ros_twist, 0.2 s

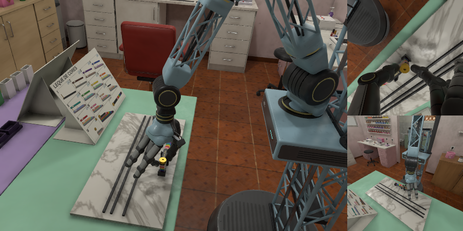R 538 210 87, 1 1 -100, 73 69 1, 28, tips 0 -27 176, 30 121 160, 0 25 178, -30 120 161. Camera 421 944 778, 10 -82 -56, -99 -15 5

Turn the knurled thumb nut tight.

twist: {linear: {x: 0.004, y: 0.001, z: 0.003}, angular: {x: 0.00, y: -0.01, z: 0.35}}
gripper: {position: 0.028}
thumb: {thumb_x: 0.000, thumb_y: 0.000, thumb_z: 0.000}
index: {index_x: 0.000, index_y: 0.005, index_z: -0.004}
middle: {middle_x: 0.000, middle_y: 0.000, middle_z: 0.000}
ring: {ring_x: 0.000, ring_y: 0.014, ring_z: -0.008}
